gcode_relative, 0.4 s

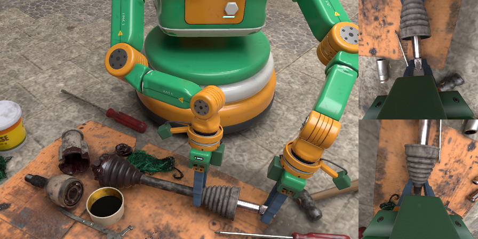R 407 -41 39, 19 -5 -98, 93 -30 20, 28. L 454 100 39, 7 -24 -97, -94 31 -15, 22. Camera 860 -92 655, -75 1 -66, 2 100 0

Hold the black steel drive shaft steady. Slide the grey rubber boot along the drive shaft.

T1 G91 G1 X-0.1 Y-1.1 Z0.1 A0.0 B0.0 C0.0 S0.1
T2 G91 G1 X0.2 Y0.1 Z0.4 A0.0 B0.0 C0.0 S0.1
